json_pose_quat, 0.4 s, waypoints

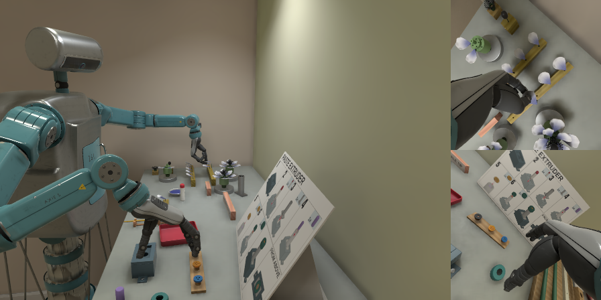R 381 -420 992, 0 0 -100, 100 0 0, 96, tips 15 -12 123, 21 106 124, 4 106 125. L 567 462 963, 75 -5 -66, 66 -3 75, 0, tips 21 -57 116, 20 -68 125, 5 -35 76. Base. Camera 408 -1007 1356, 17 96 -22, 99 -17 1
{"right": {"position": [0.381, -0.420, 0.992], "rotation": [0.000, 0.707, 0.707, 0.000], "gripper": 0.096, "thumb": [0.015, -0.012, 0.123], "index": [0.021, 0.106, 0.124], "middle": [0.004, 0.106, 0.125]}, "left": {"position": [0.567, 0.462, 0.963], "rotation": [0.304, 0.661, 0.627, 0.278], "gripper": 0.000, "thumb": [0.021, -0.057, 0.116], "index": [0.020, -0.068, 0.125], "middle": [0.005, -0.035, 0.076]}, "base": [0.000, 0.000, 0.000]}

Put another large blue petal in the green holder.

{"left": {"thumb": [0.021, -0.059, 0.116], "index": [0.022, -0.065, 0.125], "middle": [0.005, -0.034, 0.077]}}
